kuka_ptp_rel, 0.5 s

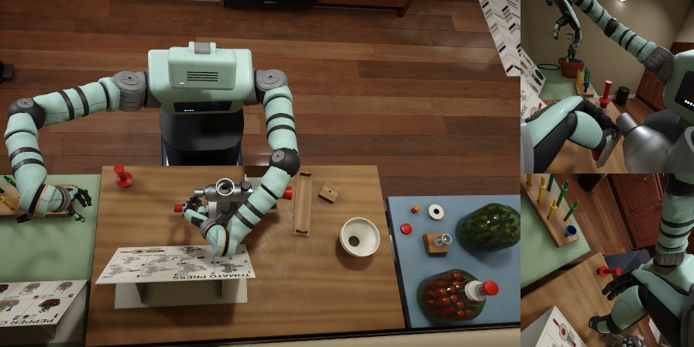R joints 125 88 -88 82 -105 145 -35, 514 -348 1022, 35 32 -88, -93 6 -35, 39, tips 12 13 104, 18 65 106, 3 65 106. L joints 121 29 -110 61 -30 105 105, 466 -40 912, -83 12 -55, 12 99 3, 0, tips 13 -35 102, 16 -46 105, 4 -45 104. Torso joints 112. Base. Camera 895 -32 2173, -37 15 -92, 11 99 12

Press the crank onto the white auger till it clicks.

R: PTP_REL {A1 -0.01, A2 -0.21, A3 0.00, A4 -0.13, A5 -0.01, A6 -0.01, A7 0.08}
R: GRIP(39.1)
L: PTP_REL {A1 -0.10, A2 0.02, A3 -0.01, A4 -0.15, A5 -0.09, A6 0.20, A7 -0.18}
L: GRIP(18.8)
L: SET_thumb({thumb_x -2.1, thumb_y 20.5, thumb_z 7.1})
L: SET_index({index_x 0.9, index_y -15.9, index_z 4.8})
L: SET_middle({middle_x -0.3, middle_y -9.3, middle_z 2.8})
